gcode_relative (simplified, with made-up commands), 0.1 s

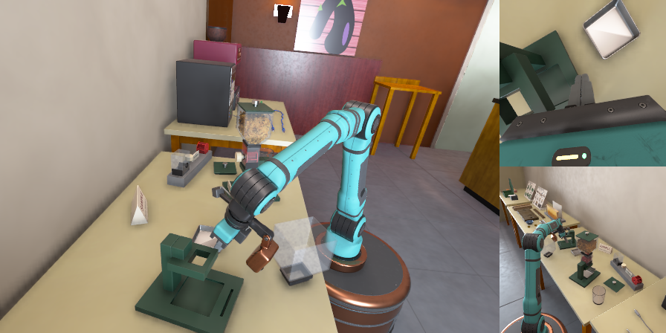R 694 465 94, 30 -25 -92, -57 -82 4, 0. Camera 706 1036 600, -11 -90 -42, -99 9 9

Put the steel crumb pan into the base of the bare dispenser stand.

G91 G1 X4.1 Y-7.4 Z0.5 A0.4 B0.0 C0.6 S18.8
